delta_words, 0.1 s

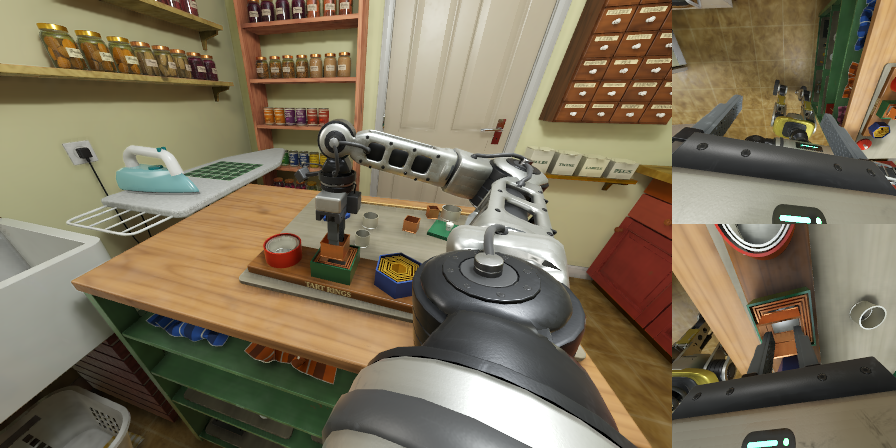R 1 272 406, -1 100 -2, 32 2 95, 28. L -367 -71 -69, 0 100 0, 51 0 86, 110. Base. Head -59 30. Camera 385, 0 49 87, 100 0 0

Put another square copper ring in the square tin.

R right 1 down 4 open 1 B500500500 E500500
